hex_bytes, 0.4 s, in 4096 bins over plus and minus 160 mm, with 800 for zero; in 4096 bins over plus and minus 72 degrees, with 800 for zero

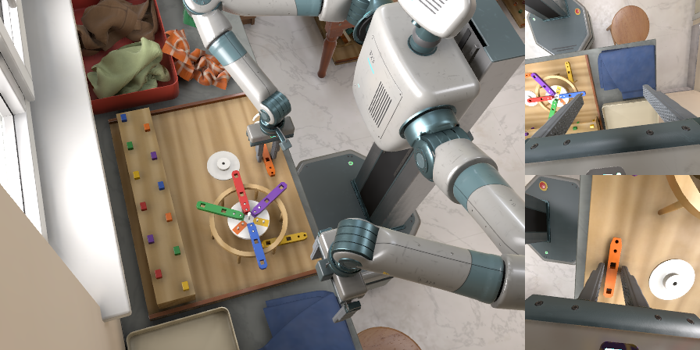R 118 1437 812, 0 100 0, -95 0 -30, 36. L 219 1098 312, 0 100 0, 29 0 -96, 128. Base. Camera 1465, 7 89 46, 100 -7 0

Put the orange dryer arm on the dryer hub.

7FD803802800800800FFE800800800800800800000800800800
